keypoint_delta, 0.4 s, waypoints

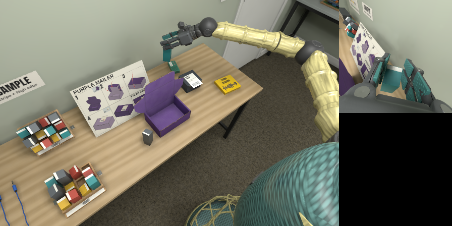R 8 667 899, -84 51 16, 19 1 98, 39. Base. Camera 1053, 3 83 56, 100 -4 0

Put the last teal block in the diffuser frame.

R427430402506500474486499459 B500500500
